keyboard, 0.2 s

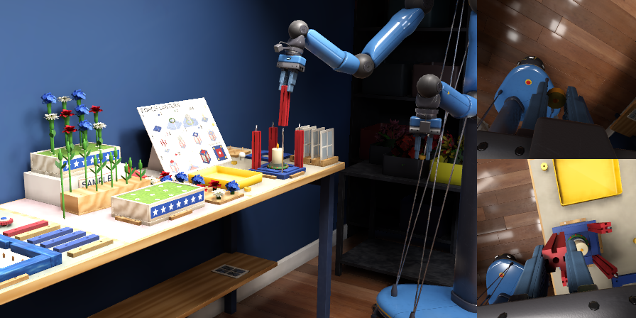R 179 240 2421, -21 95 -22, -81 -4 59, 25. L 595 417 2043, -5 100 -4, -95 -3 31, 24. Base. Camera 1425, 0 21 98, 100 0 0

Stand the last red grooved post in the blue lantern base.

R> d1 f10 x9 L> x23
